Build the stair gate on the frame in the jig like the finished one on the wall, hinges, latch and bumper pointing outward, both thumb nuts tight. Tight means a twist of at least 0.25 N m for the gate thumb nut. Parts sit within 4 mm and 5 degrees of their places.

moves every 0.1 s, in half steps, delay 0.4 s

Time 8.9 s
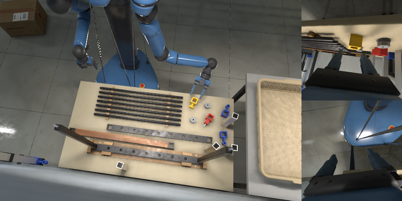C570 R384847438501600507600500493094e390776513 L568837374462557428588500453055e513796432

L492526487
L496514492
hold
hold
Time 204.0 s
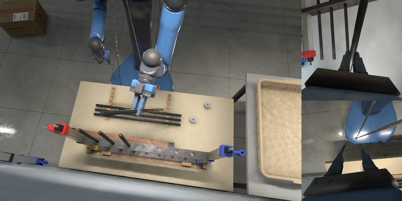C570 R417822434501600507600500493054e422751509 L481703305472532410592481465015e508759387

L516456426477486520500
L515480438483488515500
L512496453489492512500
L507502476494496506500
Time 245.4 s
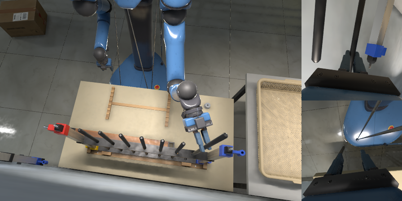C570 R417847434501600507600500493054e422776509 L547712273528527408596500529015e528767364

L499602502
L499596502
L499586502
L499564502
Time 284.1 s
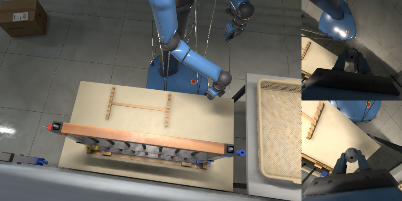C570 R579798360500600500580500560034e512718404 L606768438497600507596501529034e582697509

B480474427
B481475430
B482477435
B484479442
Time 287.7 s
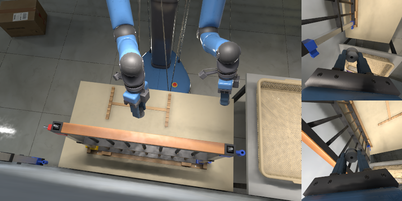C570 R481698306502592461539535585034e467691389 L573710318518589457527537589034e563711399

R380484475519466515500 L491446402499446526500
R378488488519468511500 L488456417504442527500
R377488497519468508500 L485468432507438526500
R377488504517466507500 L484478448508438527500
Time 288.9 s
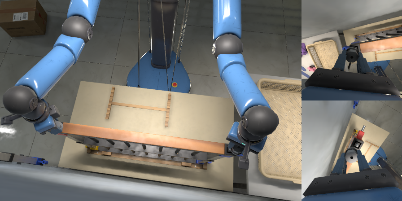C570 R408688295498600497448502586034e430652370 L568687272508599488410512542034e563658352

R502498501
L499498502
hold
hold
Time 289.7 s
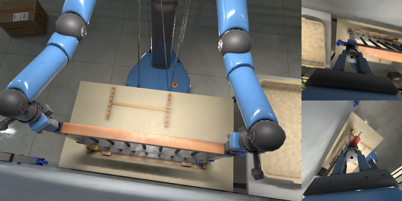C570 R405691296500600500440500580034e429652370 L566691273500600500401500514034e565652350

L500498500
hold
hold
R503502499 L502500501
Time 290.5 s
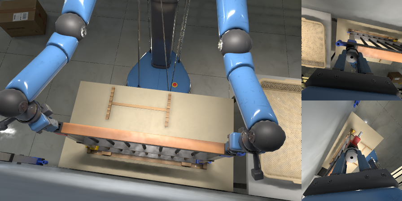C570 R405691296500600500440500580034e430652370 L566691273500600500401500514034e565651350

R500512500 L500510500
R500512500 L499510502
R500512500 L500512500
R500510500 L500510500
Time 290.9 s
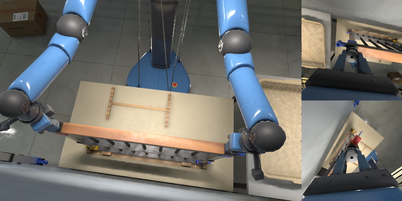C570 R406692296500600500440500580034e430653370 L567693272499600500401499514034e565652351

R500510500 L500510500
R500506500 L500508500
R502502501
L500500500498502499500
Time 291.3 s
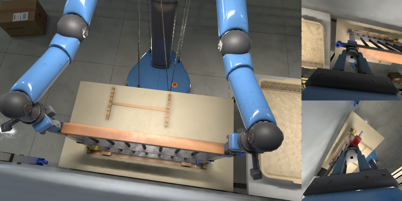C570 R406695296500600500440500580034e430654371 L567695272499600500401499514034e565653351

hold
hold
hold
R500500500498542499500 L500500500498544499500
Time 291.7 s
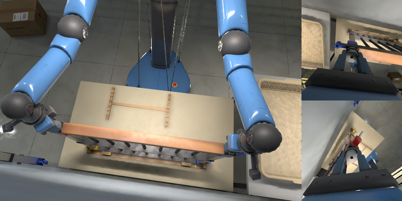C570 R406696296500600500440500580034e430655371 L567696273499600500401499514034e565654351

R501500498498586499500 L500500500497588501500
R501500498500600500500 L498500499497600501500
R500500500500600500500 L498500499497600501500
R500500500498600499500 L498498499497602501500
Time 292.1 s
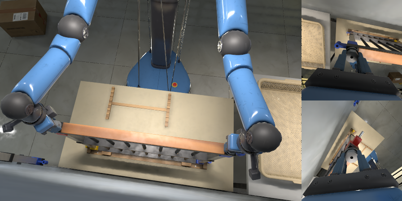C570 R406696296500600500451500587034e430655371 L567697273499600500404499528034e565654351

R500500500500602500500 L498498499497602501500
R500500500500602500500 L498498499497602501500
R502500501500602500500 L500498500497602501500
R502500501500600500500 L500498500497602501500
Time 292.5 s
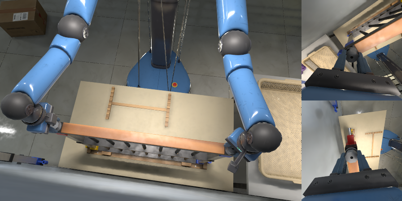C570 R406696296500600500526500596034e430655371 L567697273499600500452500588034e566654351

R502500501500600500500 L498498499499602502500
R502500501500600500500 L498498499499602502500
R502500501500602500500 L499498502498602503500
R502500501500602500500 L499498502498602503500
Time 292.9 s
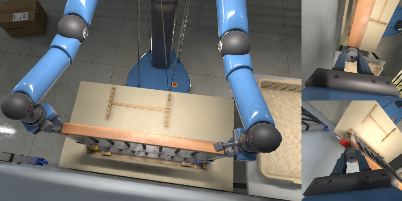C570 R406696296500600500587500550034e430654371 L567697273500600500528500596034e565654351

R502500501500600500500 L499498502499602502500
R502500501500600500500 L499498502499602502500
R502500501500600500500 L499498502499602502500
R503500502500600500500 L499498502499602502500
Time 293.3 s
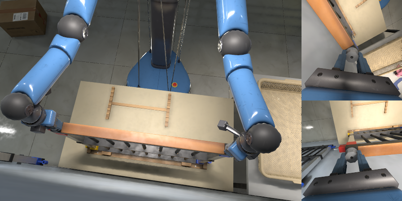C570 R406696296500600500597500474034e430654371 L567697273500600501588500548034e565653351

R503500502500602500500 L499498502501602503500
R503500502500602500500 L500498500501602503500
R504500501500600500500 L500498500501602503500
R504500501500600500500 L502498501501602503500
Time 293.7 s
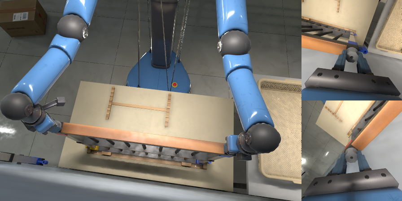C570 R406696296500600500551500414034e430654371 L567697273500600500596500472034e565654351

R504500501500600500500 L502498501499602502500
R504500501500602500500 L502498501499602502500
R504500501500600500500 L500498500502602501500
R503498499500600500500 L500498500500602500500
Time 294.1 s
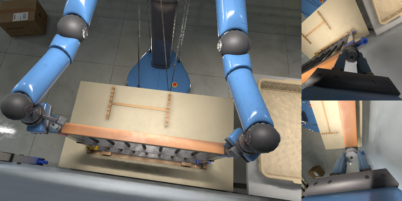C570 R406697296500600500476500403034e430654371 L567697272501600500548500412034e565654351

R503498499500602500500 L502498501500602500500
R504498501498602499500 L502498501500602500500
R503498499498594499500 L502498501500602500500
R503498499500556500500 L500498500500602500500
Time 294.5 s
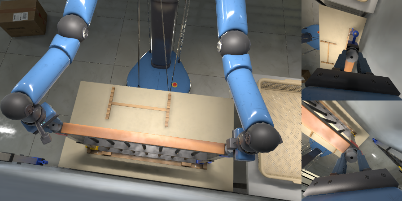C570 R406697296500600501415500448034e430654371 L567697272500600500472500404034e565654351

R503498499500518500500 L502498501500594500500
L502498501500558500500
L500496500500520500500
hold
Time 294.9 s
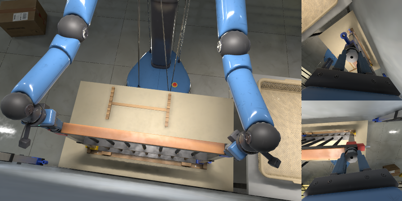C570 R406697296500600500400500508034e430654371 L567697272500600500412500452034e565654351

hold
L502498501
hold
hold
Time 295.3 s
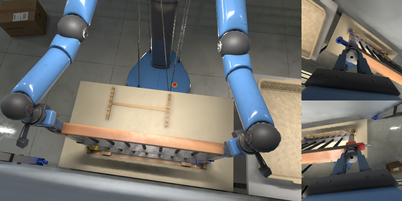C570 R406697296500600500400500510034e430654371 L567697272500600500403500477034e565654351

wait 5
R503498499498500499512 L502500501500500500512
hold
hold
hold
hold
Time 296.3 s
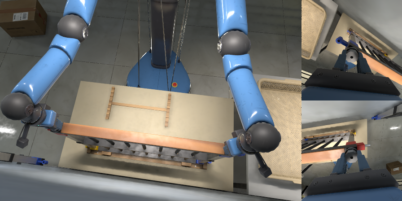C570 R406697296500600500401500510034e430655371 L567697272500600500403500477034e565654351

R499500502
R499500502500488500500 L499498502500490500500
R499500502500448500500 L499498502500450500500
R500500500500408500500 L499498502500410500500
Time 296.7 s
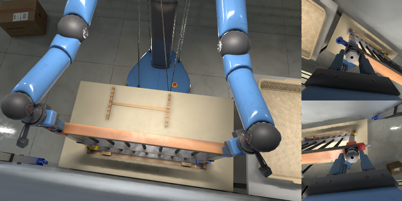C570 R407696296500600500401500510046e430655371 L567697272500600500403500476046e565654351

R500500500500394500500 L500498500500392500500
R502498501500392500500 L500500500500390500500
R502500501500390500500 L502500501500390500500
R500500500500390500500 L501500503500392500500
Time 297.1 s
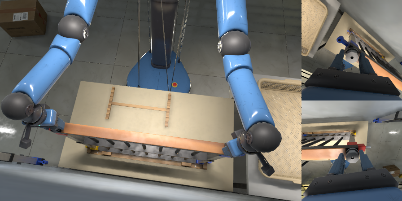C570 R406697296500600500402500482046e430654371 L567697272500600500413500451046e565654351

R500498500500390500500 L501498503500390500500
R499498502500390500500 L499498502500390500500
R501500503500390500500 L500498500499390502500
R501500503500392500500 L500500500499390502500
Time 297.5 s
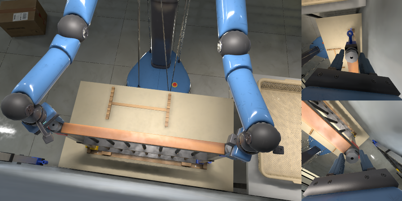C570 R407697296500600501447501415046e430654370 L567697272500600500478500402046e565655351

R500500500500390500500 L502500501502390501500
R500498500500390500500 L500500500502392501500
R500498500500390500500 L500498500500392500500
R500500500500390500500 L499498502500390500500
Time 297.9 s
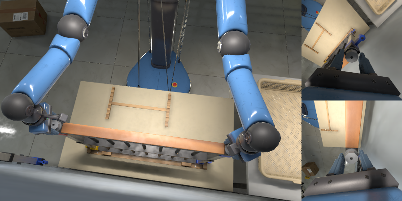C570 R406697296500600501529501404046e430654371 L567697273500600499559499419046e565655351

R499500502500392500500 L499498502500390500500
R501498503500392500500 L499500502500390500500
R502498501500390500500 L502500501500390500500
R500500500500390500500 L502498501500392500500
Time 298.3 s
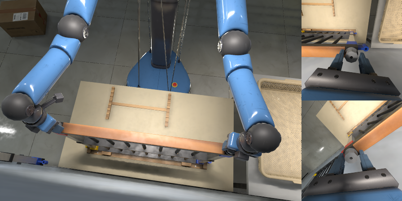C570 R406697296500600501591501458046e430654370 L567697272500600500599500490046e565654351

R500500500500390500500 L500498500499390502500
R500498500500390500500 L500500500499390502500
R500498500500390500500 L502500501502392501500
R500498500500392500500 L499498502502390501500
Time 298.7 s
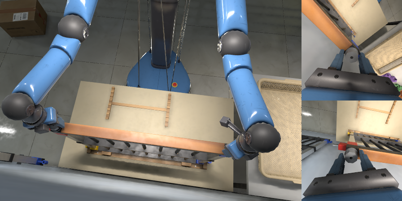C570 R407697296500600500592500540046e430654371 L567697273500600500573500568046e565654351

R501500503500392500500 L499498502500390500500
R501500503500390500500 L500500500500392500500
R500500500500390500500 L500500500500390500500
R500498500498402499491 L500498500500400500491
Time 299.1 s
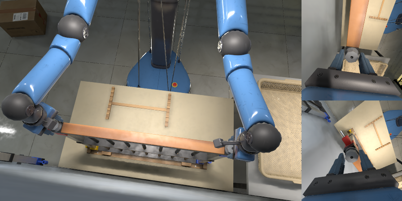C570 R406697296500600500530500595046e430654370 L567697273499600500498500600046e566654351

R502498501498442499500 L500498500500442500500
hold
R500498500500498500500
R500500500500500500491 L501500503500500500491
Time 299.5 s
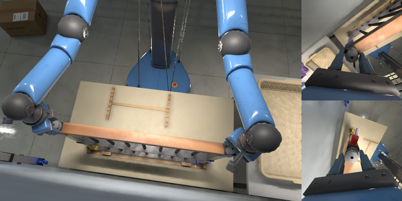C570 R407697296500600500450500587046e430654371 L567697272499600500424500565046e566654351

hold
hold
hold
R501500498500500500491 L500500500500500500491
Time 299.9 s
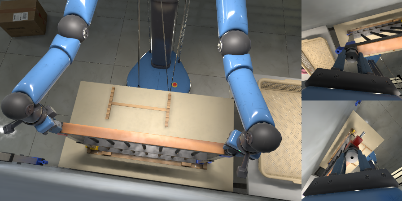C570 R406697296500600500437500577035e430655371 L567697272499600500415500552035e565654351

hold
hold
R501500498500544500500 L502500501500544500500
R501500498500588500500 L502500501500588500500
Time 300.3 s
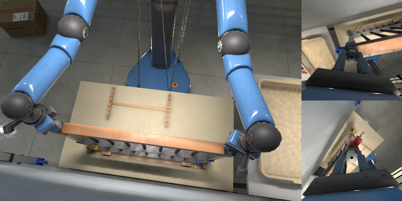C570 R406697296500600500436500577034e430655371 L567697272499600500415500552034e565654351

R501500498500602500500 L502500501498602499500
R501500498500602500500 L502500501498602499500
R501498498500604500500 L500500500498602499500
R501498498500604500500 L500500500498602499500
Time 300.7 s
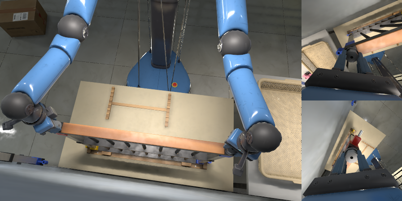C570 R406697296500600500464500593034e430655371 L567697273499600500436500577034e566654351

R502498501500604500500 L502500501498604499500
R502498501501604498500 L502500501498604499500
R503498499501602498500 L502500501497602501500
R502498501501602498500 L502500501497602501500
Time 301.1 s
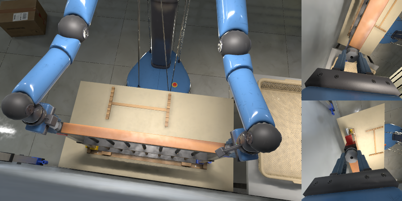C570 R406697296500600500541500591034e430655371 L567697273499600500508500600034e566654351

R502498501501602498500 L500500500497602501500
R502498501501602498500 L500500500497602501500
R504498501501602498500 L500500500497602501500
R504498501501602498500 L500500500497602501500
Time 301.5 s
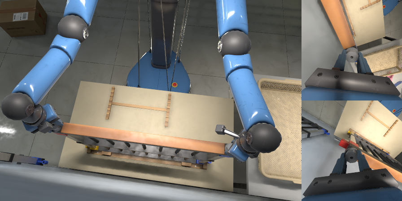C570 R406697296500600500594500535034e430655371 L567697273500600500577500564034e565654351

R504498501501600498500 L500500500499602502500
R504498501499602497500 L500500500499602502500
R506498502499602497500 L500500500499602502500
R506498502499596497500 L500500500499598502500
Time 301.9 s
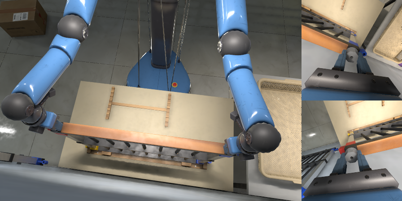C570 R406697296499600500591501459034e430654371 L567697273500600500600500491034e565654351

R506498499499572497500 L500500500499572502500
R507498500499548497500 L502498501499546502500
R507498500499536497500 L502498501499536502500
R506498499499532497500 L500498500499534502500
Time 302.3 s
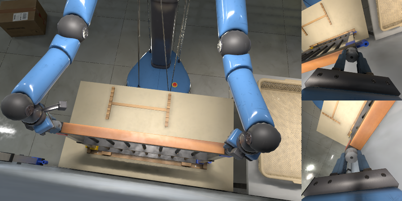C570 R406697296500600501537501407034e430654371 L567697273500600500565500424034e565654351

R506498499498532499500 L500498500499534502500
R506498499498538499500 L500498500499538502500
R506498499499562497500 L500498500499562502500
R506498499498588499500 L500498500499588502500
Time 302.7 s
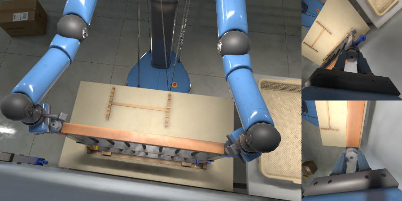C570 R406697296500600501505501400034e430654371 L567697273500600500538500407034e565654351

R506498499498600499500 L502498501499600502500
R506498499498602499500 L502498501499602502500
R506498499498602499500 L502498501499602502500
R506498499498600499500 L500498500499602502500
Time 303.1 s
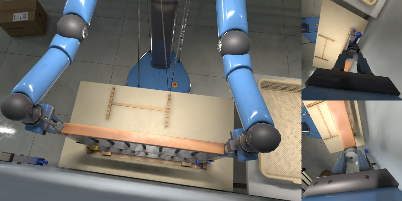C570 R406697296500600501458501409034e430654371 L567697272500600500491500400034e565654351

R504498498498600499500 L500498500499602502500
R504498498498596499500 L502498501499594502500
R504498498498558499500 L502498501499558502500
R504498498497520501500 L502498501499520502500
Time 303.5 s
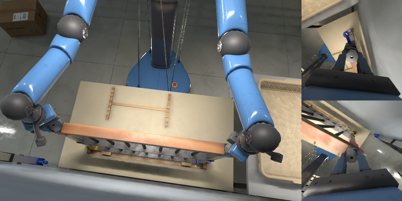C570 R406697296500600501406500465034e430655371 L567697272500600500423500436034e565654351

hold
hold
R502498501500500500500
hold
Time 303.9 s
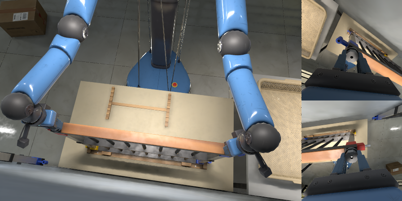C570 R406697296500600500401500510034e430655371 L567697273500600500403500477034e565654351

hold
hold
R502498501500500500500
hold
hold
hold
R502498501500500500512 L502498501499500502512
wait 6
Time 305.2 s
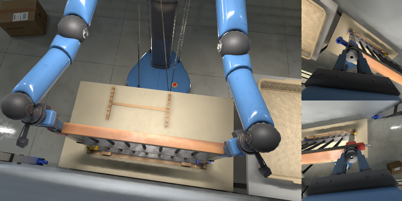C570 R406697296500600500401500511039e430655371 L567697273500600500403500477034e565654351

R500500500500472500500 L497500501500474500500
R501500498498430499500 L497500501500432500500
R501500498498404499500 L500500500500406500500
R500500500499394502500 L502500501500396500500
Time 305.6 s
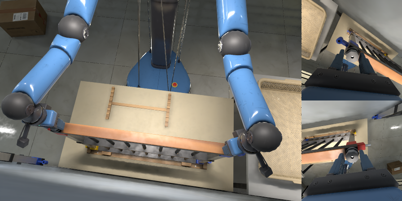C570 R407697296500600500401500511046e430655371 L567697273499600499403499477046e566655351

R500498500499392502500 L502500501500392500500
R502498501500390500500 L500500500500390500500
R500498500500390500500 L500498500500390500500
R500500500500392500500 L499498502500390500500
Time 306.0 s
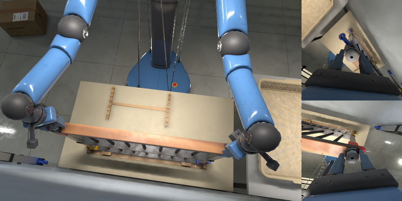C570 R406697296501600500410501457046e430655371 L567697272500600499429499430046e565655351

R499500502500390500500 L499500502500390500500
R501500503500390500500 L500500500500390500500
R502498501500390500500 L502498501500390500500
R500498500500390500500 L501498503500392500500
